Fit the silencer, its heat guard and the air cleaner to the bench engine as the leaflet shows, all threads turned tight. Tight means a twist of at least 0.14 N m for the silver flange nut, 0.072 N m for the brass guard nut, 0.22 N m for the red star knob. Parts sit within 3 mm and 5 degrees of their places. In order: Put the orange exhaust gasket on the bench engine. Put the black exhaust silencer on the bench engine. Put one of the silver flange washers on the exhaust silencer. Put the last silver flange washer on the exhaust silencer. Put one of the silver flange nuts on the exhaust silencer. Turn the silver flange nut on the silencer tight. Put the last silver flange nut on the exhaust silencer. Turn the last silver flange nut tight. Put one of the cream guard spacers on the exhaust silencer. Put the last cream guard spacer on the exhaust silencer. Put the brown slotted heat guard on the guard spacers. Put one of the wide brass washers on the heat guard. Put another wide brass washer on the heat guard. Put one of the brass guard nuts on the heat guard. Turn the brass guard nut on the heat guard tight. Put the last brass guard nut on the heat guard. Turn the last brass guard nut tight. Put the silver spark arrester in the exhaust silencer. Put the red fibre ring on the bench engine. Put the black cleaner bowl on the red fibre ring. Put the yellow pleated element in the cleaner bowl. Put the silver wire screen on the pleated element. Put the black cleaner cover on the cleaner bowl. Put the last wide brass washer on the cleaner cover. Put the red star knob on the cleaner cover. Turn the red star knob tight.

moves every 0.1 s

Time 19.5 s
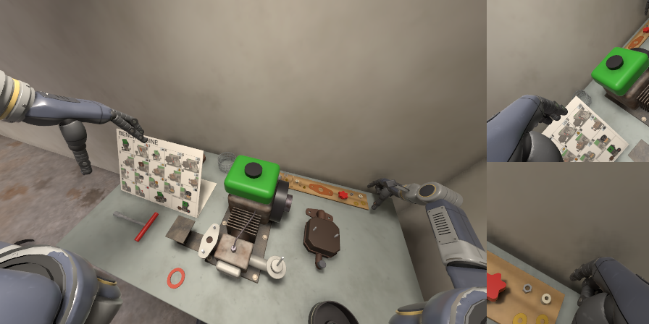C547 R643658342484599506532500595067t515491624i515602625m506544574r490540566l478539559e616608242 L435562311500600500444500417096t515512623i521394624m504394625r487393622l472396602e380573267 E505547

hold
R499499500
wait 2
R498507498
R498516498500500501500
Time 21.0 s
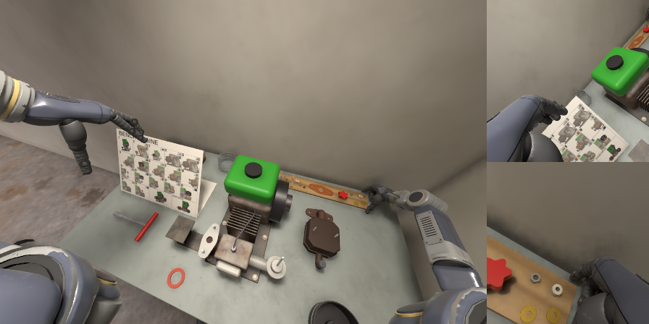C547 R642668342483598505532500595065t515492624i515600625m506544574r490540566l478539559e613611243 L435562311500600500444500417096t515512623i521394624m504394625r487393622l472396602e380573267 E505547

Ri500494500
Rt500503499i500494500
Rt500501500i500493501
Rt500510502i500485502m500500498r500500498l501500498
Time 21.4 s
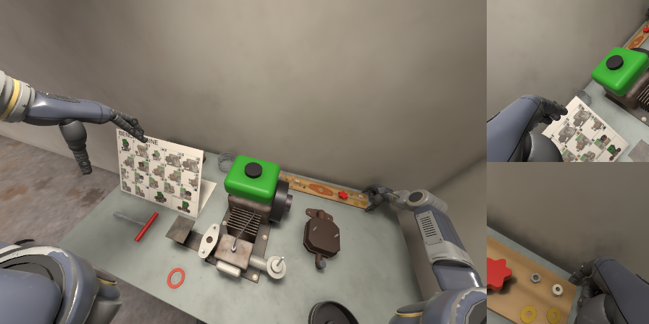C547 R642668342483598505532500595056t515499624i515595625m506544574r490540566l478539559e613611243 L435562311500600500444500417096t515512623i521394624m504394625r487393622l472396602e380573267 E505547

Rt500520501i501480501m500500497r500500497
Rt500523501i501479501m500500497l501501497
R500499499t500523500i501479500m500500497r500500497
Rm500500497r500500497l501500497
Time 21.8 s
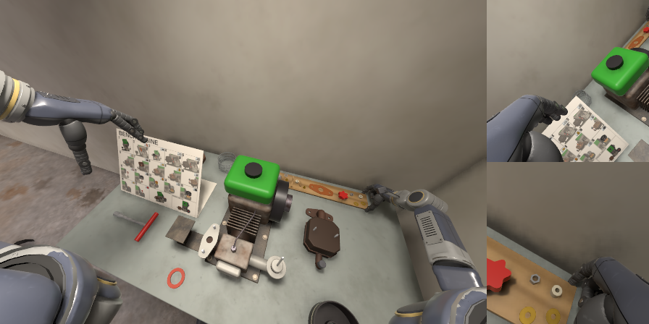C547 R642668342483598505532500595054t515499625i515593626m506544571r490540563l479540557e613611243 L435562311500600500444500417096t515512623i521394624m504394625r487393622l472396602e380573267 E505547

Rm500500497r500500497l500500498
Rm500500497r500500497l500500498
Rm500500497r500500497l500500498
hold
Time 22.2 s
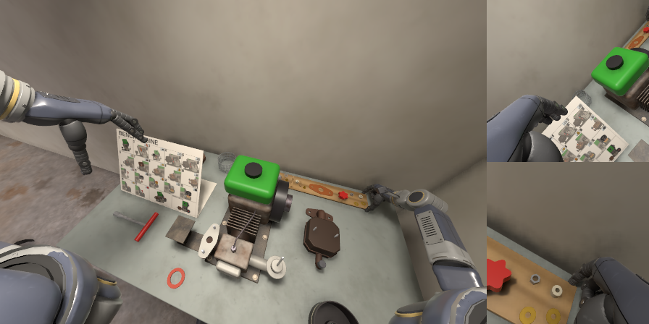C547 R642668342483598505532500595054t515500625i515593626m506544567r490540560l479540554e613611243 L435562311500600500444500417096t515512623i521394624m504394625r487393622l472396602e380573267 E505547

R504499498m500500497r500501498l500501498
R508499496
R513499495
R517499493m500501498r499501499l500501499
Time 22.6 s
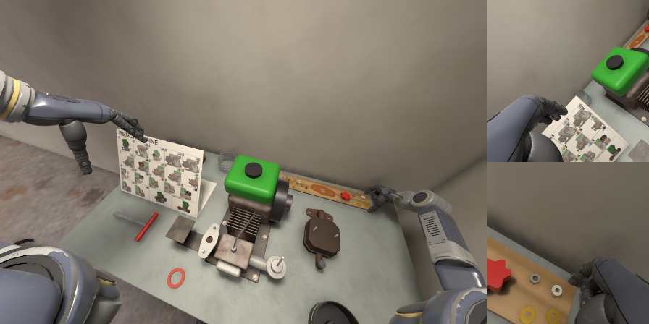C547 R644668341483598505532501595054t515500625i515593626m506544564r491541558l479541552e613610244 L435562311500600500444500417096t515512623i521394624m504394625r487393622l472396602e380573267 E505547

R522499491e506493502
R526499490e506491504
R531499489500501497500r500501499e506491505
R532499488499501495500
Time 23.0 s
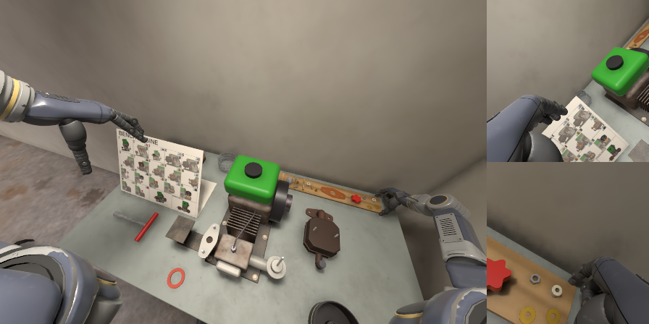C547 R657668337484599505533500594054t515500625i515593626m506545563r490541557l478541551e616607245 L435562311500600500444500417096t515512623i521394624m504394625r487393622l472396602e380573267 E505547

R530499488498500493500
R525499490497500491500
R521499492497500491500
R517499493498500492500
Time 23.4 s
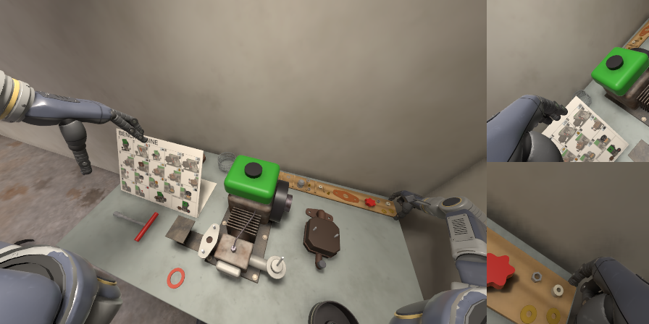C547 R668668333495600501533501594054t515500625i515593626m506545562r490542556l478541551e618604247 L435562311500600500444500417096t515512623i521394624m504394625r487393622l472396602e380573267 E505547

R513499495498500493500
R509499496499500495500t500517501i501484501r500501499
R504499498t500506501i500495501r500501500
Rt500499500i500501500r500499500
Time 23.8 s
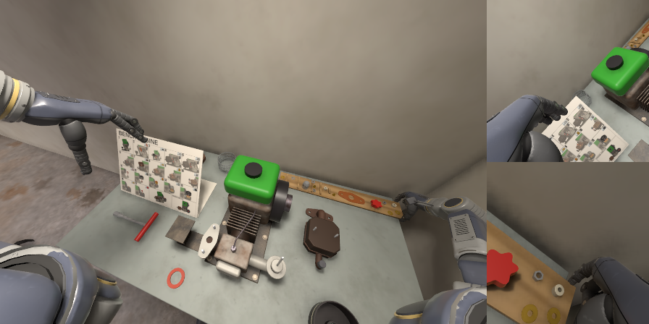C547 R673668331503600499533500594055t515499625i515593626m506545562r490543556l478541551e618603247 L435562311500600500444500417096t515512623i521394624m504394625r487393622l472396602e380573267 E505547

Rt500498500i500502500r500499500
Rt500497500i500503500
Rt500496500i500504500
Rt500494499i500506499m500499505r500499502l500500503
Ri500505499m500498507r500499506l500499503
Rm500499508r500499505l501498506
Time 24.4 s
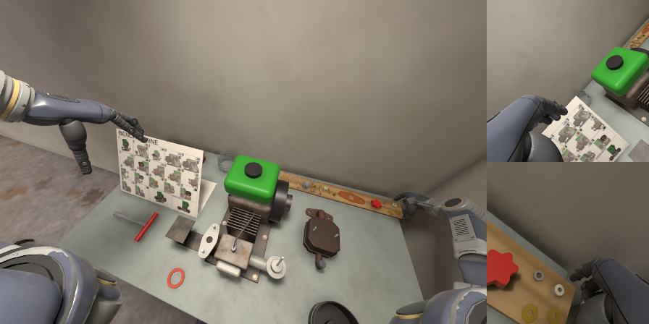C547 R673668331503600499533500594066t515492624i515602625m506543568r490540560l478541554e618604247 L435562311500600500444500417096t515512623i521394624m504394625r487393622l472396602e380573267 E505547

Rm500500506
Rm500500505r500500502l500500503
Rr500500502l500500502
Rr500500502l500500502
Rr500500502
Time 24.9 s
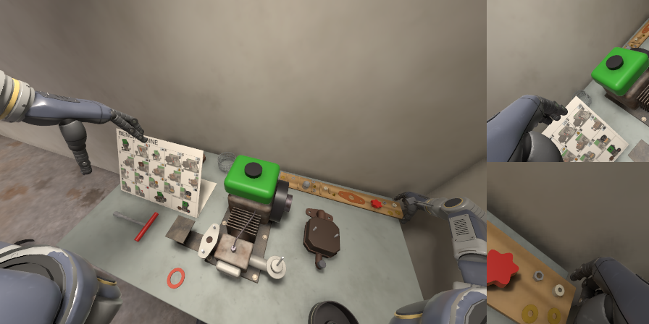C547 R673668331503600499533500594067t515491624i515602625m506543574r490540563l478540558e618604247 L435562311500600500444500417096t515512623i521394624m504394625r487393622l472396602e380573267 E505547

Rr500500502
Rr500500502
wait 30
R500497499
R500486499
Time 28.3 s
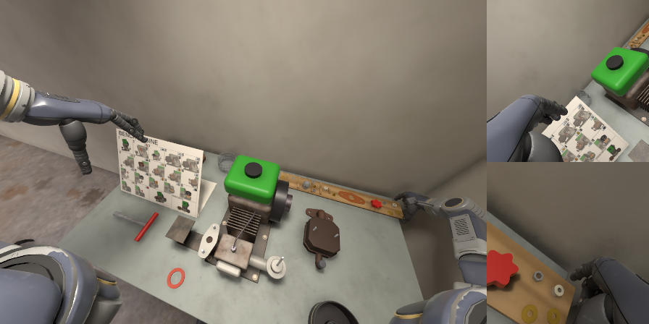C547 R673667331503600499533500594067t515491624i515602625m506543574r490540566l479540559e618603247 L435562311500600500444500417096t515512623i521394624m504394625r487393622l472396602e380573267 E505547

R498473499499501500500e507490492
R493462498498504501500e510486487
R486457497497506502500e509486486
R477458497497508502500e507488486
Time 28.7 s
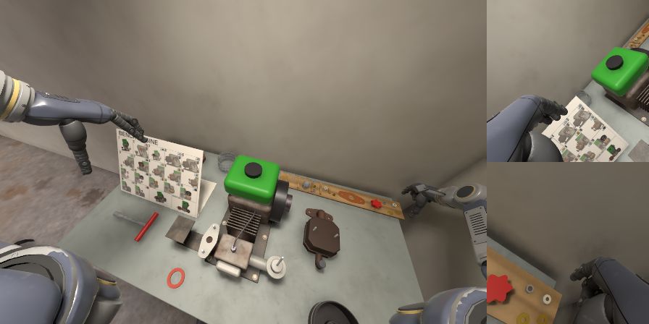C547 R670652331502600496538503593067t515491624i515602625m506543574r490540566l479540559e621599241 L435562311500600500444500417096t515512623i521394624m504394625r487393622l472396602e380573267 E505547

R470461497496509502500
R464467496496509503500
R460471496496510503500
R457475496495511504500e504493499
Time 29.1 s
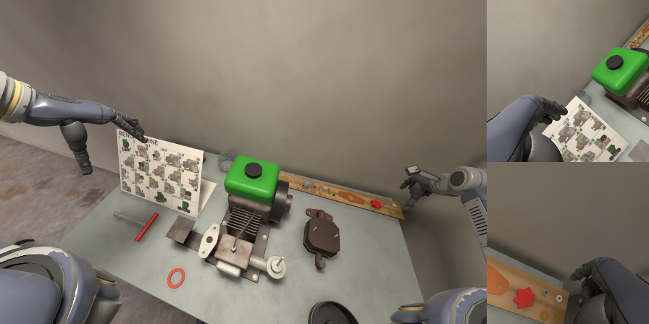C547 R653636329497599490552510585067t515491624i515602625m506543574r490540566l479540559e623596236 L435562311500600500444500417096t515512623i521394624m504394625r487393622l472396602e380573267 E505547

R455479496495511504500e504492503
R454482495496511504500e503493506
R453484495496511505500
R452486495495511505500
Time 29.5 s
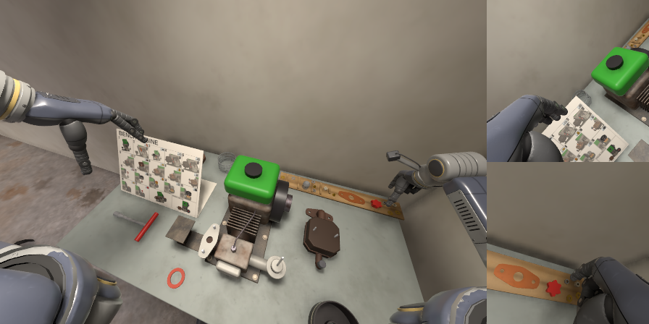C547 R632628327489598485565518574067t515491624i515602625m506543574r490540566l479540559e625593238 L435562311500600500444500417096t515512623i521394624m504394625r487393622l472396602e380573268 E505547

R452488495496511505500
R452490495496511505500e499499518
R452492495496510506500e498500520
R451494495497510505500e496502522
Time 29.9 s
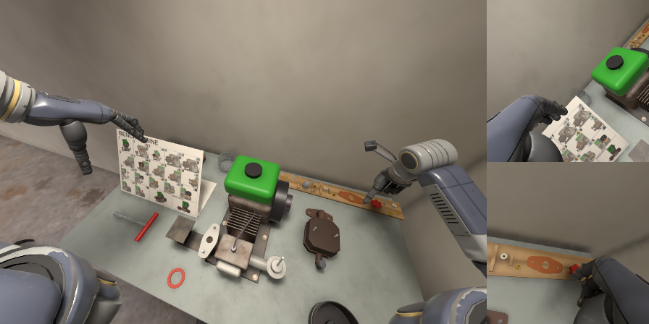C547 R611624325480596483575527561067t515491624i515602625m506543574r490540566l479540559e624593245 L435562311500600500444500417096t515512623i521394624m504394625r487393622l472396602e380573267 E505547

R451497495497509505500e498497521
R453501495497508505500e503485519
R457504495498507504500e505478518
R467508495499506503500e503482514
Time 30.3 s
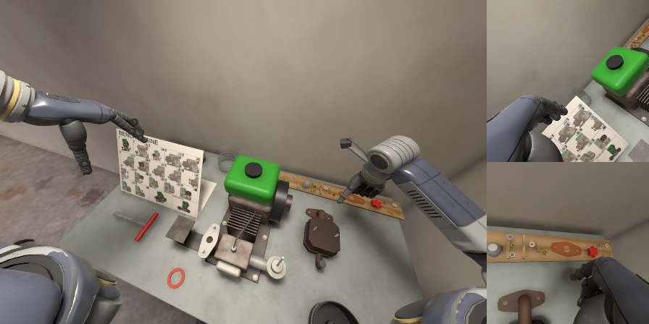C547 R593625323473595482579532552067t515491624i515602625m506543574r490540566l479540559e625588253 L435562311500600500444500417096t515512623i521394624m504394625r487393622l472396602e380573267 E505547

R478511497499504502500e502489509
R489507498e500494506
R497502499
hold
hold
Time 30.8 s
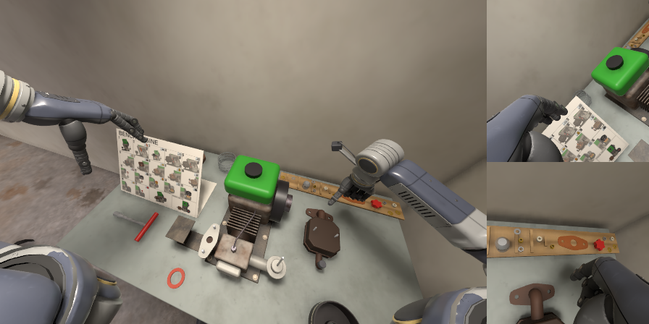C547 R586628322471594482581534548067t515491624i515602625m506543574r490540566l479540559e625585255 L435562311500600500444500417096t515512623i521394624m504394625r487393622l472396602e380573267 E505547

hold
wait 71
R501500500t499501501i500498501
R509501508502497499500t499500500i500500501
R519502516504493498500
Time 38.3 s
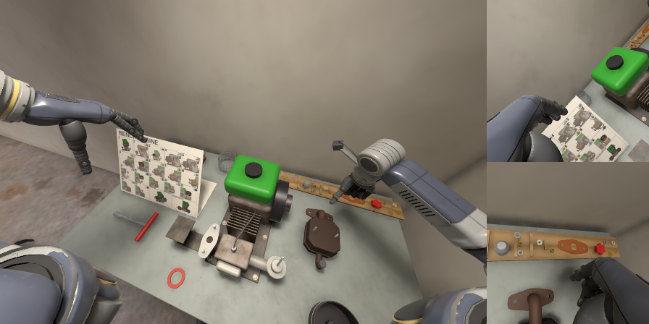C547 R589628325472595483579532552066t515491624i515602625m506543574r490540566l479540559e625585255 L435562311500600500444500417096t515512623i521394624m504394625r487393622l472396602e380573267 E505547

R525506521506489497500
R527511524507487497500
R526514523508486497500e501503490
R525515521509486497500e501504489
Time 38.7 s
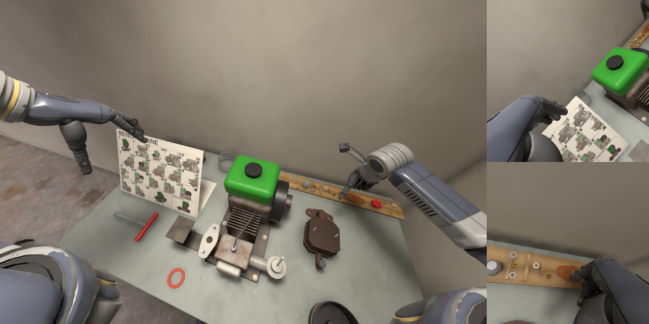C547 R601634336480597488568523570066t515491624i515601625m506543574r490540566l479540559e626586251 L435562311500600500444500417096t515512623i521394624m504394625r487393622l472396602e380573267 E505547

R523516519509486497500
R522517518509486498500
R521519518509486499500
R521522518509486499500
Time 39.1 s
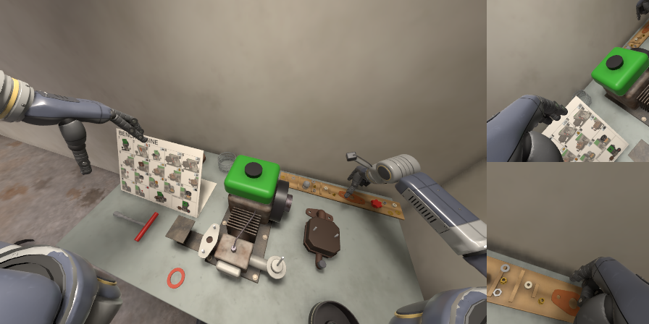C547 R611642345483599496552512585066t515491624i515601625m506543574r490540566l479540559e625590247 L435562311500600500444500417096t515512623i521394624m504394625r487393622l472396602e380573267 E505547

R520527517509486499500
R517530514509487500500e494514496
R512529509508489501500e494513497
R507525504506493500500e494512498
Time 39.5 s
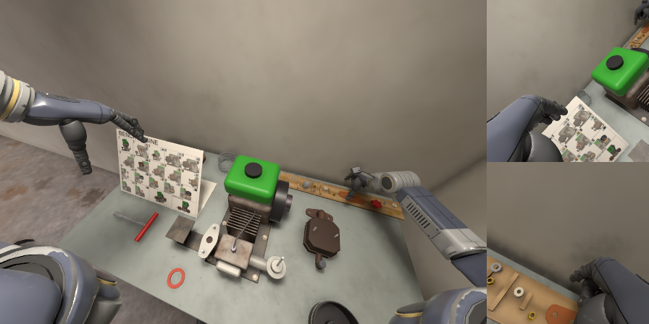C547 R618655350483598505535502594066t514491624i515601625m506543574r490540566l479540559e623596245 L435562311500600500444500417096t515512623i521394624m504394625r487393622l472396602e380573267 E505547

R502515501503497500500e496508499
hold
hold
hold
R499507500500499500500
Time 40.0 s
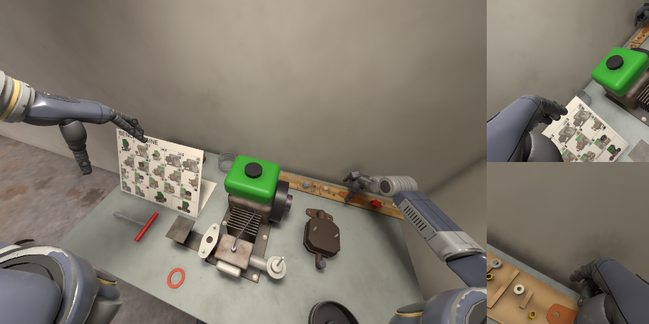C547 R618657351483598506534500594066t514491624i515601625m506543574r490540566l479540559e622598245 L435562311500600500444500417096t515512623i521394624m504394625r487393622l472396602e380573267 E505547

R499516500
R499519500
R500517500
R500513499
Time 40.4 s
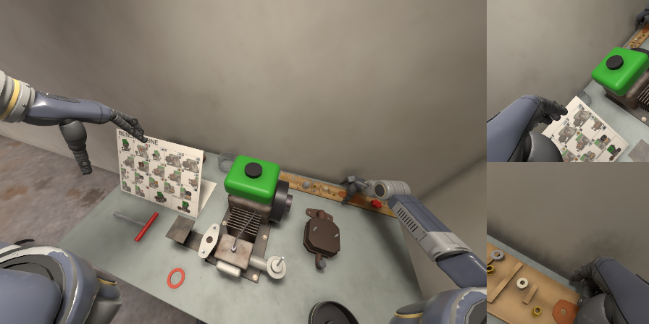C547 R618665351483598506533500594066t514491624i515601625m506543574r490540566l479540559e620601246 L435562311500600500444500417096t515512623i521394624m504394625r487393622l472396602e380573267 E505547

R499510499
R500505499
R500502499
hold
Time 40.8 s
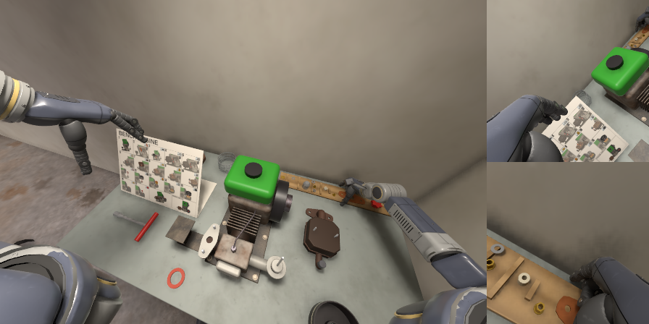C547 R618668351483598506533500594066t514491624i515601625m506543574r490540566l479540559e619603246 L435562311500600500444500417096t515512623i521394624m504394625r487393622l472396602e380573267 E505547

Rt500507501i500497500
Rt500508501i500489500
hold
Rt500505500i500496499
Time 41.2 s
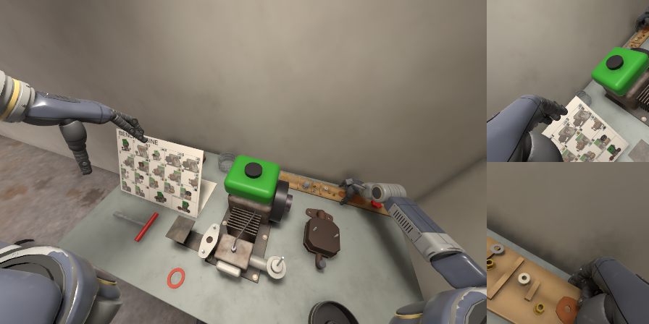C547 R618668351483598506533500594057t515497624i515594627m506543574r490540566l479540559e619603246 L435562311500600500444500417096t515512623i521394624m504394625r487393622l472396602e380573267 E505547

Ri500502500
Rt501512501i501494502m500500498r500500498l500500499
Rt501519501i501484502m500500497r500500497l500500497
Rt501520501i501480502m500500497l501500497
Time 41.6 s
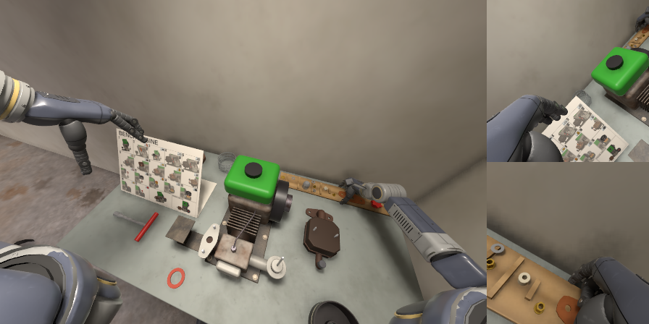C547 R618668351483598506533500594054t515500624i515594626m506543572r490540564l478540558e619603246 L435562311500600500444500417096t515512623i521394624m504394625r487393622l472396602e380573267 E505547

Rt501521500i501478500m500500497r500500497
Rm500500497r500500497l501501498
Ri501479500m500500497l500500498
Rm500500497r500500497l500500498
Rm500500497l500500498
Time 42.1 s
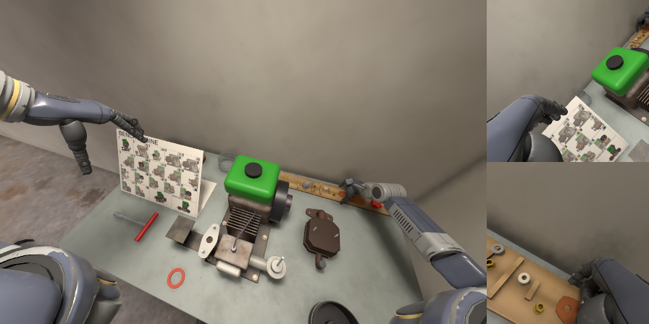C547 R618668351483598505533500594053t515500624i515593626m506543568r490540560l479540555e619603246 L435562311500600500444500417096t515512623i521394624m504394625r487393622l472396602e380573267 E505547

R500499498m500500497r500501497l500501498
R502499496
R505499493501501500500t500521500m500501498l500501498
R508499489m500501498r499501498
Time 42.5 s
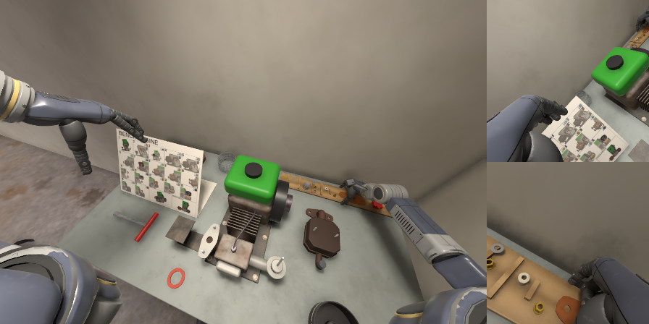C547 R619668350483598506533500594053t515500624i515593626m506544565r491541558l479541552e619603245 L435562311500600500444500417096t515512623i521394624m504394625r487393622l472396602e380573267 E505547

R510499487500502500500e502498488
R511499486500502500500e503497489
R512499486m500501499r500502499
R509499489500501499500
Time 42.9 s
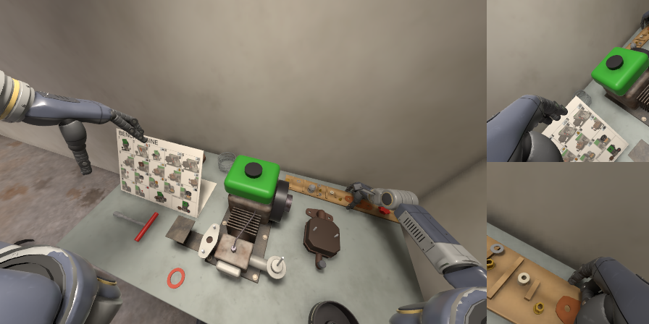C547 R624668344483598506536500593054t515500625i516593626m506545563r490542556l478541551e620602239 L435562311500600500444500417096t515512623i521394624m504394625r487393622l472396602e380573267 E505547

R506499492t500516501i500485501r500501500
R503499495501501500500t500505501i500495501m500499500r500499500
Rt500499500i500501500m500499501
R500499499500500500500t500498500i500502500
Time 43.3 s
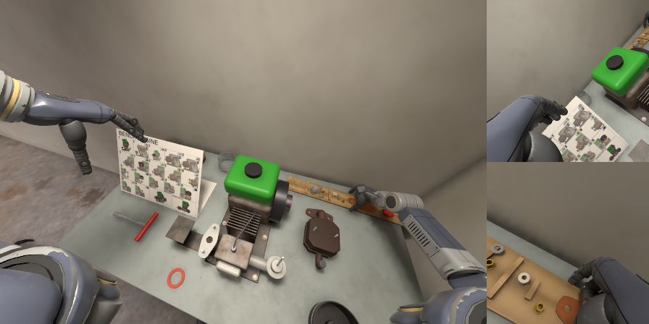C547 R625668342484598507537500593056t515499625i515595626m506544563r490542556l478541551e620602237 L435562311500600500444500417096t515512623i521394624m504394625r487393622l472396602e380573267 E505547

Rt500497500i500503500
Rt500496500i500503500
Rt500493499i500505499m500499505r500500503l500500503
Ri500504499m500499507r500499503l500499503
Rm500499507r500498507l500499505
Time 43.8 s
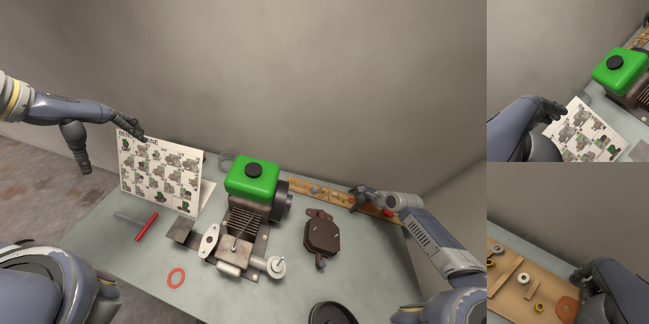C547 R625668342484598506537500593065t515492624i515600625m506543567r490542558l478541553e620602237 L435562311500600500444500417096t515512623i521394624m504394625r487393622l472396602e380573267 E505547

Rt500499500i500502500m500500506r500499505l501498504
Rl500500503
Rr500500502l500500502
Rm500500501r500500502l500500502
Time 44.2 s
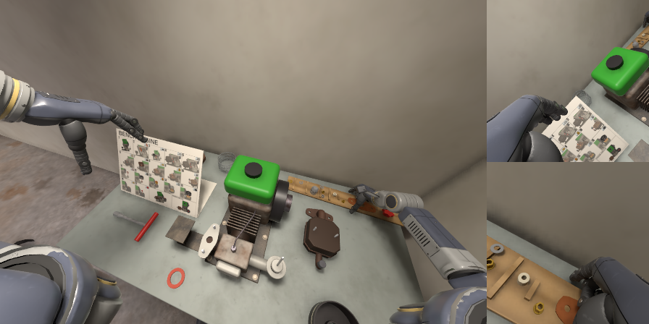C547 R625668342484598506537500593066t515491624i515601625m506543573r490540564l478540558e620602237 L435562311500600500444500417096t515512623i521394624m504394625r487393622l472396602e380573267 E505547

Rr500500502l501499502
Rm500500501r500500502
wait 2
R500486499
R500471499
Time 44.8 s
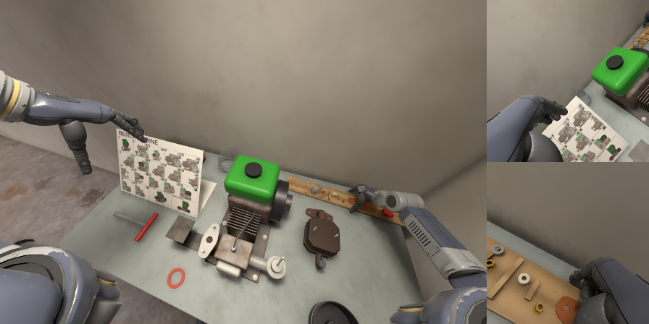C547 R625665342484598506537500593066t515491624i515601625m506543574r490540566l479539559e620602237 L435562311500600500444500417096t515512623i521394624m504394625r487393622l472396602e380573267 E505547

R500459497500500499500e510482496
R498452495499501498500e512477495
R497450491499501497500e511476493
R497451487499501497500e509478491
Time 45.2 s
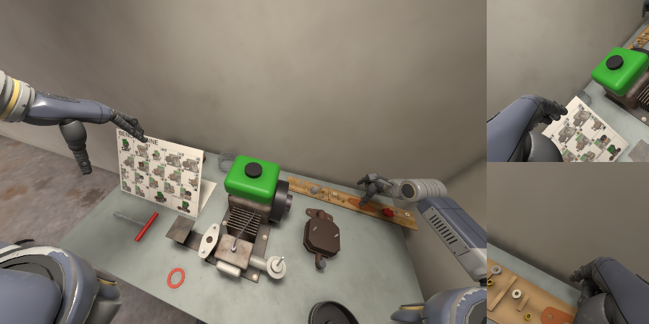C547 R625646340487599506538500593066t515491624i515601625m506543574r490540566l479539559e625593234 L435562311500600500444500417096t515512623i521394624m504394625r487393622l472396602e380573267 E505547

R496452484499501497500e509475489
R495453480498501497500e508475487
R494455475498501496500e505478484
R493457472498501496500e504476482
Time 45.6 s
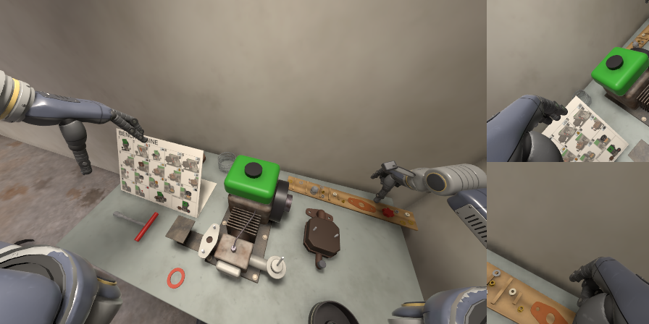C547 R623625331493600504539499592066t515491624i515601625m506543574r490540566l479539559e628582227 L435562311500600500444500417096t515512623i521394624m504394625r487393622l472396602e380573267 E505547

R493460469498501497500
R492463466498501497500
R491467463498501497500
R491473461e493484469
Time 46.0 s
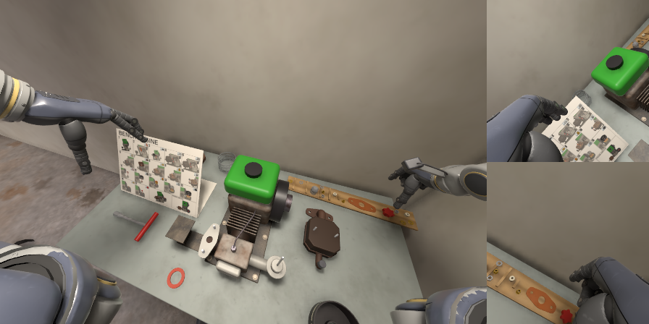C547 R620610319498600502541499591066t515491624i515601625m506543574r490540566l479539559e627573216 L435562311500600500444500417096t515512623i521394624m504394625r487393622l472396602e380573268 E505547

R493484464499500499500
R494495471499500499500
R496500484
hold
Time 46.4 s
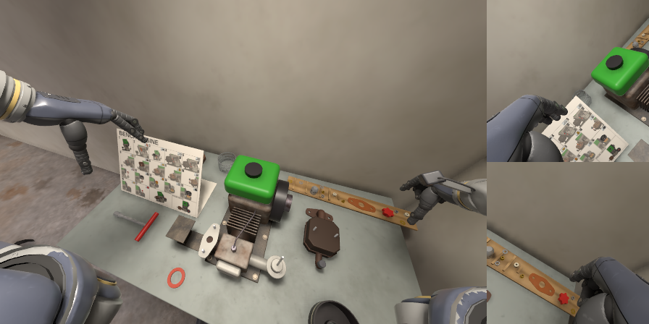C547 R617605305500600501542500591066t515491624i515601625m506543574r490540566l479539559e624572206 L435562312500600500444500417096t515512623i521394624m504394625r487393622l472396602e380573268 E505547

hold
hold
hold
R500499498
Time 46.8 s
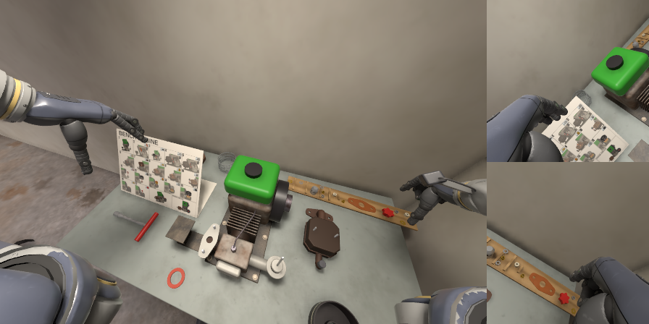C547 R617605305499600500541500591066t515491624i515601625m506543574r490540566l479539559e624572206 L435562312500600500444500417096t515512623i521394624m504394625r487393622l472396602e380573268 E505547

hold
Rt500499500i500503499
Rt500498500i500504499
Rt500497499i500505498
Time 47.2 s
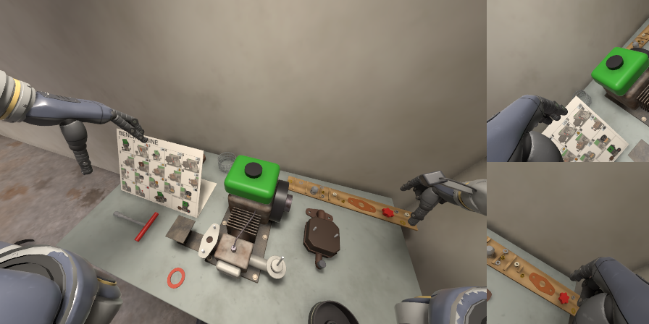C547 R617605305499600500541500591068t515490624i515603625m506543574r490540566l479539559e624572206 L435562312500600500444500417096t515512623i521394624m504394625r487393622l472396602e380573268 E505547

hold
hold
Ri500501500
hold
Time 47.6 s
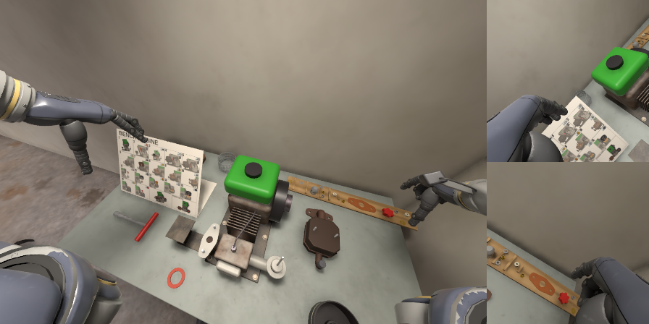C547 R617605305499600500541500591072t515488623i515606623m506543574r490540566l479539559e624572206 L435562312500600500444500417096t515512623i521394624m504394625r487393622l472396602e380573268 E505547

hold
hold
R506506509t500513502i500492502
R512515520500501499500t500517500i500488502
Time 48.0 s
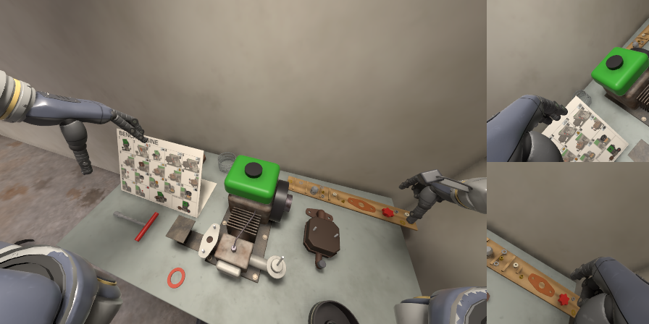C547 R619606307499600500541500591069t515490623i515604624m506543574r490540566l479539559e624573207 L435562312500600500444500417096t515512623i521394624m504394625r487393622l472396602e380573268 E505547

R516525527t500515498i500489501e508507523
R517532530500501500500t500510493i500488495
R517535530t500506493i500489490
R517538529501502500500t500503495i500491490
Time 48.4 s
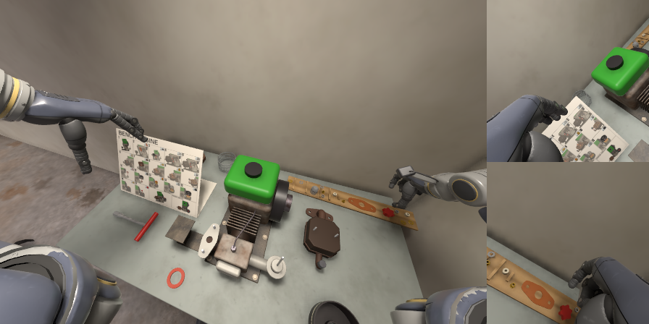C547 R626619319499600499543501590042t515508619i515586621m506543574r490540566l479539559e627577218 L435562312500600500444500417096t515512623i521394624m504394625r487393622l472396602e380573268 E505547

R516540527501502499500t500505492i500496492
R515542525t500503496i499500500e499517524
R513544523500502499500t500507497i500495500m500500499r500500499l500500499
R511545520t500502499i500498500m500501500r499500500l500501500
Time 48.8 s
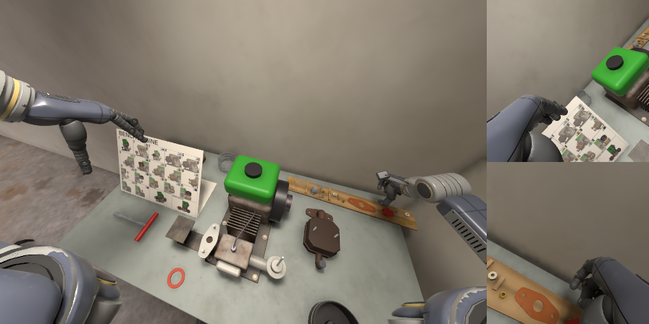C547 R632638331500600499545501589035t515513613i515582616m506543574r490540566l479539559e627586229 L435562311500600500444500417096t515512623i521394624m504394625r487393622l472396602e380573268 E505547

R509546516501501500500t500506498i501493497m500500498r500500498l500500499
R507545511501501500500t500510497i501490496m500500497r500500497l500500497e492520514
R504537506t500511498i501489497l501500497e493516510
R502528502501501499500t500496500i500505500m500500502r500500502l500500501e494513506
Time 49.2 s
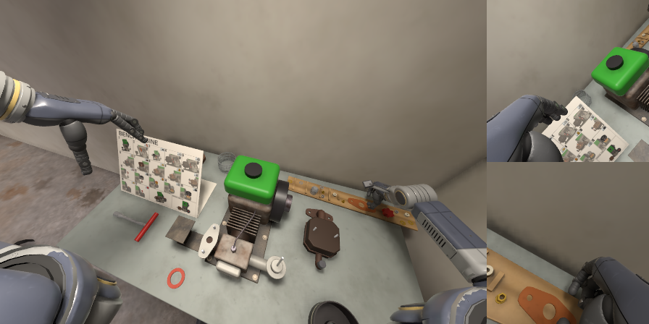C547 R636657337500600499546501589020t515523610i516571612m506543571r490540563l479539557e624595235 L435562311500600500444500417096t515512623i521394624m504394625r487393622l472396602e380573267 E505547

R501515500t500490500i499510500r500500502l500500502
Ri499510499r500500502
Rr500500501l500500501
R499499499
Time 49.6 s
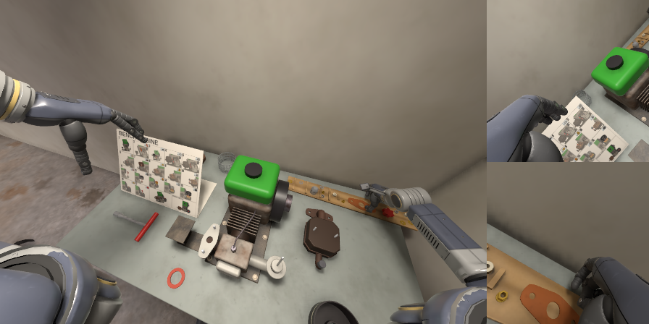C547 R636661337501600500546500589034t516513610i515580611m506544574r490540565l478539559e623597236 L435562311500600500444500417096t515512623i521394624m504394625r487393622l472396602e380573267 E505547

R499501499
R500507499500501501500
R501512499
R500514499500501500500
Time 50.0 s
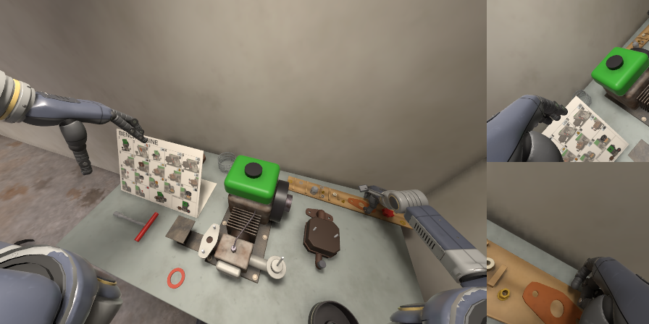C547 R636665337500600500547500588034t516513610i515581611m506544574r490540566l478539559e622598236 L435562311500600500444500417096t515512623i521394624m504394625r487393622l472396602e380573267 E505547

R499513499
R499510500
R500508499t500501499i500499499
R500505499t500503500i501497500m500500499r500500499
